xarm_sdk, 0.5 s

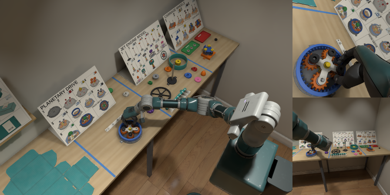R 658 -101 58, -1 -1 -100, 88 48 -1, 27, tips 15 26 125, 24 67 126, 6 67 125, -10 40 65, -22 39 59. Base. Camera 131 522 1351, 34 -51 -79, -84 -55 0
arm.set_servo_cartesian([658.0, -101.2, 58.5, -179.3, 0.2, 118.7])
arm.set_gripper_position(235)
arm.move_thumb(15.0, 25.7, 124.6)
arm.move_index(23.5, 67.1, 125.6)
arm.move_middle(6.2, 67.5, 125.3)
arm.move_ring(-9.5, 40.0, 65.3)
arm.move_little(-21.6, 38.7, 58.9)
base.move(0.0, 0.0, 0.0)

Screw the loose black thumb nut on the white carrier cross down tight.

arm.set_servo_cartesian([661.1, -103.0, 59.7, -179.8, -0.2, 142.2])
arm.set_gripper_position(18)
arm.move_thumb(17.3, 50.8, 116.3)
arm.move_index(22.6, 54.9, 121.5)
arm.move_middle(6.1, 56.7, 121.1)
arm.move_ring(-9.6, 40.1, 63.2)
arm.move_little(-20.5, 39.7, 56.0)
base.move(0.2, 0.0, 0.0)
